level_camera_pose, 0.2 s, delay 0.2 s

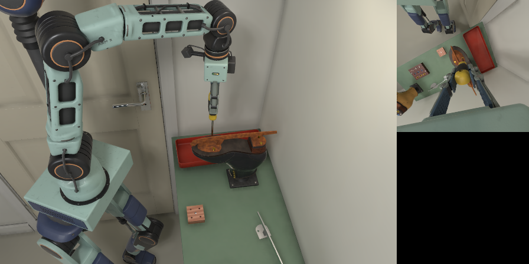R 47 698 709, 0 100 0, 6 0 100, 32. Base. Camera 1891, 0 76 65, 100 0 0
R512674427500600500506500600032 B500500500

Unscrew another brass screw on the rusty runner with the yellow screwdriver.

R512674427500600500553500585000
